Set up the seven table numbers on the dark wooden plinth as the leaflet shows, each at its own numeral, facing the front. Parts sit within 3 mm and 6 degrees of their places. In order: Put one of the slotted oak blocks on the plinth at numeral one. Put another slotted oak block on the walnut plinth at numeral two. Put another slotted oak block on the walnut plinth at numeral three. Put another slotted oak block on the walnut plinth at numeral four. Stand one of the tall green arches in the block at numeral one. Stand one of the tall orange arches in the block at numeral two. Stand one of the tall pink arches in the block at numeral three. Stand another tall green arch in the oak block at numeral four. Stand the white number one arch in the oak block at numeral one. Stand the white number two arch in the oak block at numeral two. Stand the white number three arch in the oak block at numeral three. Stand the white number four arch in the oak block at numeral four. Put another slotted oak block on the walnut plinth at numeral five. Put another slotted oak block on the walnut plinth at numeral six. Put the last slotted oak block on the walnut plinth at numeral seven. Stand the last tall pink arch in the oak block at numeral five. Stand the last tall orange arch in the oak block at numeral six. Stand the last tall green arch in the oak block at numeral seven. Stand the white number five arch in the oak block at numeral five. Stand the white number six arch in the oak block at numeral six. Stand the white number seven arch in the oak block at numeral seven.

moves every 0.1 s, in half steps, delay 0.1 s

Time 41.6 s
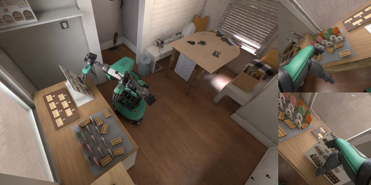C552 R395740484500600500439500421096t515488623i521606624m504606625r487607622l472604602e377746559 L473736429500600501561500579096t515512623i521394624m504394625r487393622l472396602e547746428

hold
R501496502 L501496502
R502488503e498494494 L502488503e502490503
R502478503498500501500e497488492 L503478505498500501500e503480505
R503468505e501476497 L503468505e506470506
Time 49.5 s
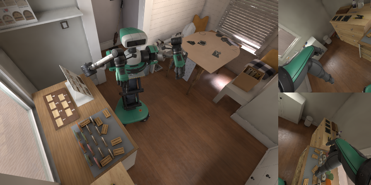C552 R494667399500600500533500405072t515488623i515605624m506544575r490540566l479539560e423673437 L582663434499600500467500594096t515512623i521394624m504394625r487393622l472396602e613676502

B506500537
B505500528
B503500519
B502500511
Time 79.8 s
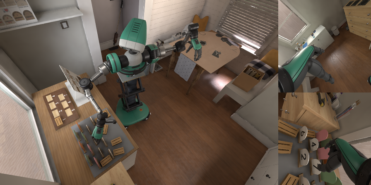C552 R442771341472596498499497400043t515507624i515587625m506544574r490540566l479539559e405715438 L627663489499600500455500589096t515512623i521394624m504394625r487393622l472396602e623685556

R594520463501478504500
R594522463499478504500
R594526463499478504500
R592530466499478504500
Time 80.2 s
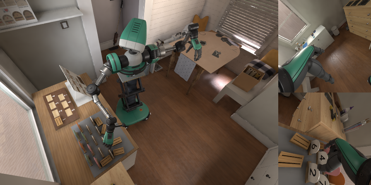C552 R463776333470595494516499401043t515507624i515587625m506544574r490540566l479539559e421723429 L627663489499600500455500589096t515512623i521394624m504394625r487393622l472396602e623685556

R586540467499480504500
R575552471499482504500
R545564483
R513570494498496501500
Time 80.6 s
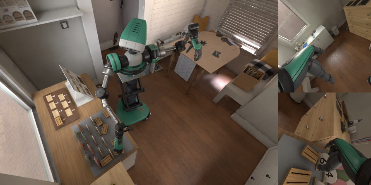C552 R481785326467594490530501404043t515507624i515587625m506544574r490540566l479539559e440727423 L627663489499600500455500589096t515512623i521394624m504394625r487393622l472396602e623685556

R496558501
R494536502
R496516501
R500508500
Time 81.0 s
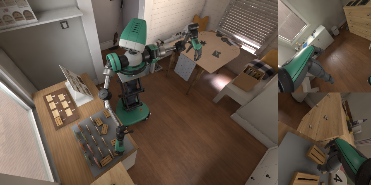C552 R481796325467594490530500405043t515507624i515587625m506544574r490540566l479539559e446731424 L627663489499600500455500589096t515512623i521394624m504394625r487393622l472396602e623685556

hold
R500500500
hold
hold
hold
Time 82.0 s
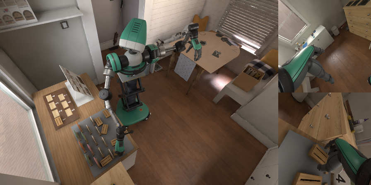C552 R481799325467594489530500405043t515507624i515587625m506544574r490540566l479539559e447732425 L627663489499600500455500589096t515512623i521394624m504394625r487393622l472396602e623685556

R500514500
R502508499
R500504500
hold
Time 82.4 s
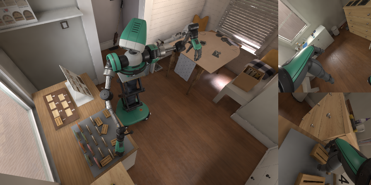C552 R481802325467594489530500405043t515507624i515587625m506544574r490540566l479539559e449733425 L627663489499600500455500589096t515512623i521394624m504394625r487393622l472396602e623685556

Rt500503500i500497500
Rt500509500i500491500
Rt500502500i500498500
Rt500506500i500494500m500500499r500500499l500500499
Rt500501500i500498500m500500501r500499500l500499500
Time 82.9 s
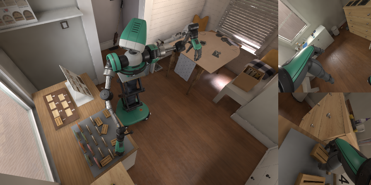C552 R480802325467594489530500405035t515513624i515581625m506544574r490540566l479539559e449733425 L627663489499600500455500589096t515512623i521394624m504394625r487393622l472396602e623685556

Rt500503500i500495500r500499500
Rt500503500i500495500m500500501r500500501l500500501
Rt500504500i500499500r500501500
Rt500499500i500501500
Rt500503500i500496500m500500499r500500499
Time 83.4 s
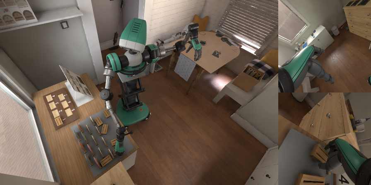C552 R481802325467594489530500405031t515515624i515578625m506544575r490540566l478539560e449733425 L627663489499600500455500589096t515512623i521394624m504394625r487393622l472396602e623685556

Rt501508499i501491499m500500497r500500497l501500498
Rt501512499i501487498
Rm500500497r500500497l501500497
Rt501512498i501488498m500500497r500500497l501500497
Rm500500497
Rm500500497r500500497l500500498
Rm500500497r500500497l500500498
R500496500
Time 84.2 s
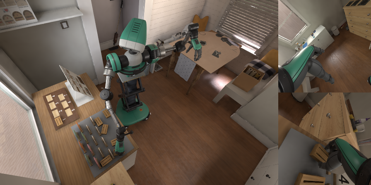C552 R480802325467594489530500405029t515516624i515576625m506544568r490540561l479539555e449733425 L627663489499600500455500589096t515512623i521394624m504394625r487393622l472396602e623685556

R500482500m500500497r500501497l500501498
R500462500
R500444500m500500497l500501498e475476492
R498430501
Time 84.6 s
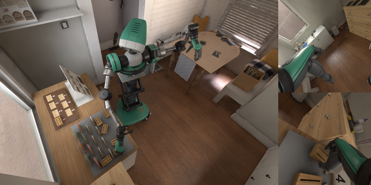C552 R481797325467594489530500405029t515516624i515576625m506544565r490541557l479540553e447732425 L627663488499600500455500589096t515512623i521394624m504394625r487393622l472396602e623685556

R500408500t500512499m500501498r500501499l500501499
R498394501
R483390507500504500500
R461398517500508500500r499501499
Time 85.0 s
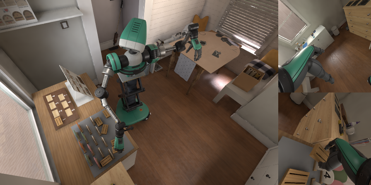C552 R480777326467594489530499405029t515516624i515576625m506545563r490542557l478541551e440726423 L627663489499600500455500589096t515512623i521394624m504394625r487393622l472396602e623685556

R434422533500514500500
R412444543501518502500
R400466549501522502500e414474533
R396478550500522500500e412470541
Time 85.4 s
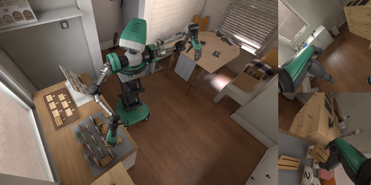C552 R465761333466594492519498402029t515516624i515576625m506545563r490542556l478541551e425721426 L627663489499600500455500589096t515512623i521394624m504394625r487393622l472396602e623685556

R394488553500522500500e417470546
R394492553502522499500
R394498553500522500500
R394500553500524500500
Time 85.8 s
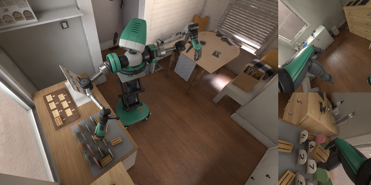C552 R442759345465594496503497400029t515516624i515576625m506545563r490542556l478541551e406714436 L627663489499600500455500589096t515512623i521394624m504394625r487393622l472396602e623685556

R392502553501524502500
R394504553501522502500
R394508553500522500500
R394508553500522500500
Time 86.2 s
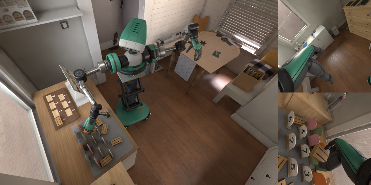C552 R422760356464593501488496401029t515516624i515576625m506545563r490542556l478541551e394703449 L627663489499600500455500589096t515512623i521394624m504394625r487393622l472396602e623685556

R396508552500522500500
R398508552500522500500
R396508552498522501500e485458550
R396508552498522501500
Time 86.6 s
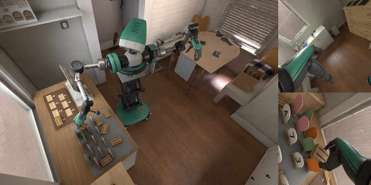C552 R396762369465594506470495405029t515516624i515576625m506545563r490542556l478541551e388690461 L627663489499600500455500589096t515512623i521394624m504394625r487393622l472396602e623685556

R396508552500522500500
R394508553501522502500
R396508552499520502500
R396510552498520501500
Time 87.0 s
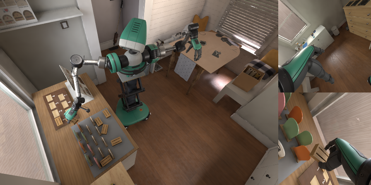C552 R373764381466594511455494411029t515516624i515576625m506545563r490542556l478541551e386682471 L627663489499600500455500589096t515512623i521394624m504394625r487393622l472396602e623685556

R396510552500522500500
R396512552500522500500
R396514552498522501500
R398516550499522502500
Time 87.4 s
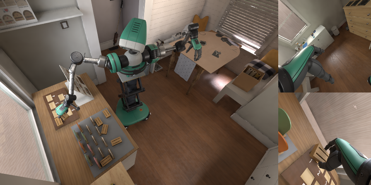C552 R353767391469594515443494418029t515516624i515576625m506545563r490542556l478541551e386678476 L627663489499600500455500589096t515512623i521394624m504394625r487393622l472396602e623685556

R398518550499522502500
R398522552498520501500
R400526551498520501500
R405536547499520502500
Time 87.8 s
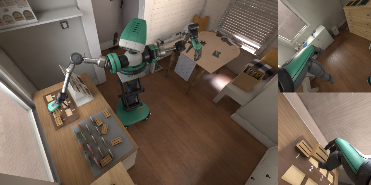C552 R328772404472594519429493430029t515516624i515576625m506545563r490542556l478541551e386679476 L627663489499600500455500589096t515512623i521394624m504394625r487393622l472396602e623685556

R422558539499516502500
R442578529498512501500
R471584514
R493578504501502502500
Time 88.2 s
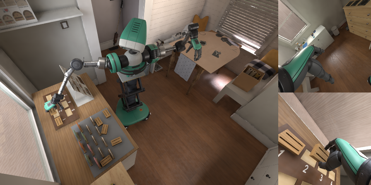C552 R312786412474594521422492439029t515516624i515576625m506545563r490542556l478541551e385688470 L627663489499600500455500589096t515512623i521394624m504394625r487393622l472396602e623685556

R502558499
R504534499
R502516501
hold
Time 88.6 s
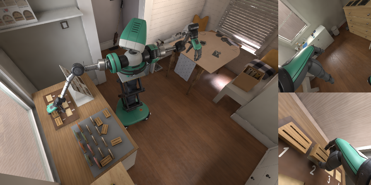C552 R312797412473594522421492439029t515516624i515576625m506545563r490542556l478541551e386696463 L627663488499600500455500589096t515512623i521394624m504394625r487393622l472396602e623685556

R500502500
hold
hold
hold
hold
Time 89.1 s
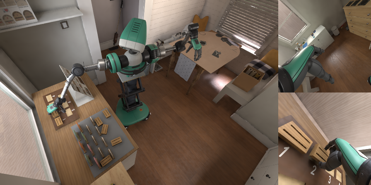C552 R312797412473594522421492439029t515516624i515576625m506545563r490542556l478541551e387697462 L627663489499600500455500589096t515512623i521394624m504394625r487393622l472396602e623685556

R501502502
R499506504500502500500
R499508504
R499508504499502498500
R499508502
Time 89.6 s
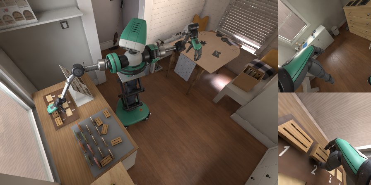C552 R312799413473594522421492439029t515516624i515576625m506545563r490542556l478541551e387698462 L627663489499600500455500589096t515512623i521394624m504394625r487393622l472396602e623685556

R499508502
R499504504
R498502507
R502502506
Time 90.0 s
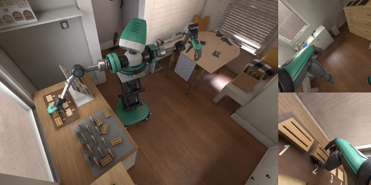C552 R312800413474594522421492440029t515516624i515576625m506545563r490542556l478541551e387699461 L627663489499600500455500589096t515512623i521394624m504394625r487393622l472396602e623685556

R505500505
R502500501503502497500
R498502501506502492500
R498504499507500490500
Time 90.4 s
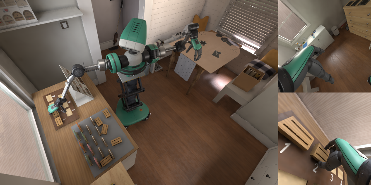C552 R312801414475594523420493440029t515517624i515577625m506545563r490542556l478541551e387699461 L627663489499600500455500589096t515512623i521394624m504394625r487393622l472396602e623685556

R497504497506500492500
hold
R500502500501500498500
hold
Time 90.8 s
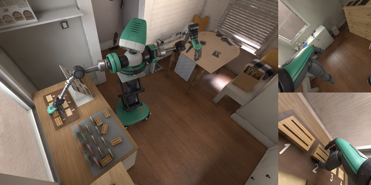C552 R312801414480594526420500440029t514517624i515577625m506545563r490542556l478541551e388701460 L627663489499600500455500589096t515512623i521394624m504394625r487393622l472396602e623685556

hold
Rt502510499i501489499r500501500
Rt501505500i501495500
Rt500499500i500501500r500499500
Rr500499500
Rt500498500i500501500
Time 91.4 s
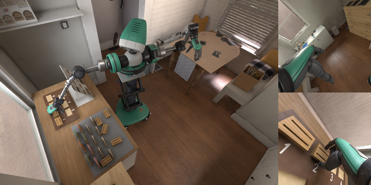C552 R312801414481594527420501440031t514516625i515578625m506545563r490542556l478541551e388701460 L627663489499600500455500589096t515512623i521394624m504394625r487393622l472396602e623685556

Rt500498500i500502500
Rt500496500i500504500
Rt500492500i500508500m500499505r500500503l500499501
Rm500499506r500499504l501498505
Rt501495500i500504500m500500506r500499507l500499504
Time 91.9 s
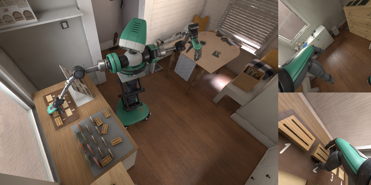C552 R312802414481594527420501440037t514511625i515583625m506545564r490542557l478541551e388701459 L627663489499600500455500589096t515512623i521394624m504394625r487393622l472396602e623685556

Rm500500506
Rm500500505r500499504l500500502
Rm500499504r500500502
Rm500500502r500500502
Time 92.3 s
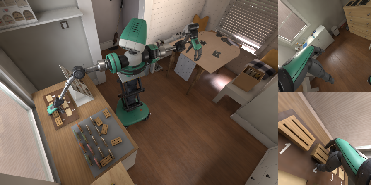C552 R312802414481594527420501440044t515506625i515587625m506544571r490541563l478540556e388701459 L627663489499600500455500589096t515512623i521394624m504394625r487393622l472396602e623685556

Rr500500502l501500502
hold
R499486498
R499470498l500500501
R513460496
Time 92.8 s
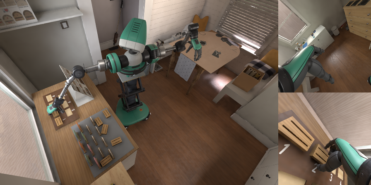C552 R311800414481594527420501440044t515506625i515587625m506544574r490540566l479540558e388700460 L627663489499600500455500589096t515512623i521394624m504394625r487393622l472396602e623685556

R529458494498504501500
R554462485496508499500e489462536
R581470477495512497500
R596476471493514498500
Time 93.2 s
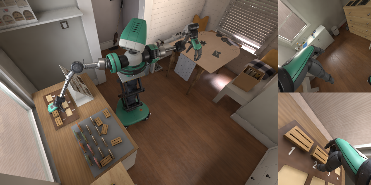C552 R320791411482595525417500444044t515506625i515587625m506544574r490540566l478540559e385692466 L627663489499600500455500589096t515512623i521394624m504394625r487393622l472396602e623685556

R598478470493514498500
R598478470493516498500
R600480472493516496500
R600482472495516495500
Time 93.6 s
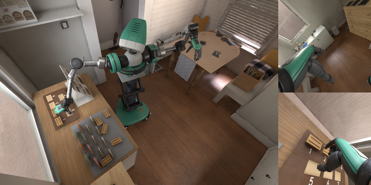C552 R339787405485596522412497452044t515506625i515587625m506544574r490540566l478540559e385687471 L627663489499600500455500589096t515512623i521394624m504394625r487393622l472396602e623685556

R600482472495516497500
R600482472495514497500
R600482472495514495500
R600482472493516496500
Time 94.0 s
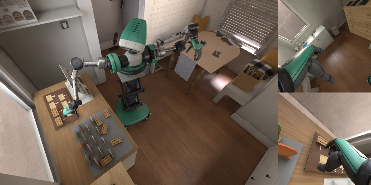C552 R361782399489598518408496462044t515506625i515587625m506544574r490540566l478540559e385687470 L627663489499600500455500589096t515512623i521394624m504394625r487393622l472396602e623685556

R600482472493516498500
R598482470495514497500
R598484470495514497500
R600484472493516498500
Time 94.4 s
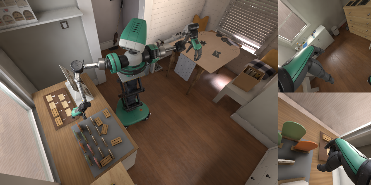C552 R385778392493599513403497475044t515506625i515587625m506544574r490540566l478540559e386691464 L627663489499600500455500589096t515512623i521394624m504394625r487393622l472396602e623685556

R600484472493516498500
R600486472493514496500
R600488470493514496500
R600490470493514498500
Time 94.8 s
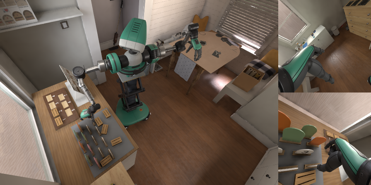C552 R407774385496600508401497486044t515506625i515587625m506544574r490540566l478540559e390699454 L627663489499600500455500589096t515512623i521394624m504394625r487393622l472396602e623685556

R598494472493516498500
R598498472493516498500
R600506472493514498500
R585530476493512498500e559538450
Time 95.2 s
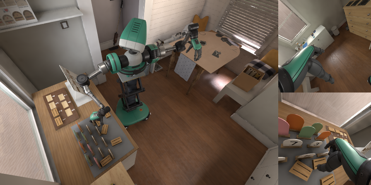C552 R429773378499600503400499498044t515506625i515587625m506544574r490540566l478540559e400709442 L627663489499600500455500589096t515512623i521394624m504394625r487393622l472396602e623685556

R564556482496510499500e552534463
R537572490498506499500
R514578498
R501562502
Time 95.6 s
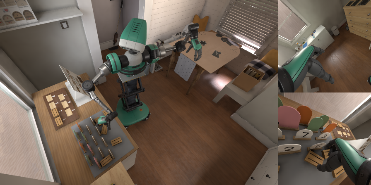C552 R441786375499600500400499505044t515506625i515587625m506544574r490540566l478540559e411718434 L627663489499600500455500589096t515512623i521394624m504394625r487393622l472396602e623685556

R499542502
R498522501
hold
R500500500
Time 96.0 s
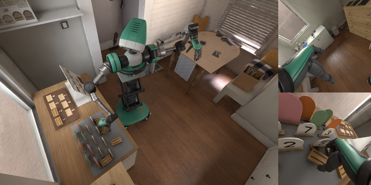C552 R441794375500600500400500504044t515506625i515587625m506544574r490540566l478540559e413721433 L627663489499600500455500589096t515512623i521394624m504394625r487393622l472396602e623685556

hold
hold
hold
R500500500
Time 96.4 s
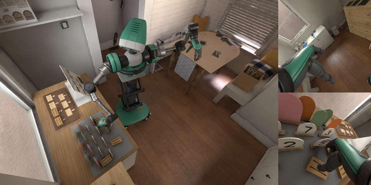C552 R441794375500600500400500504044t515506625i515587625m506544574r490540566l478540559e413721433 L627663489499600500455500589096t515512623i521394624m504394625r487393622l472396602e623685556

hold
hold
R502486499
R508472498
R531468493500498500500
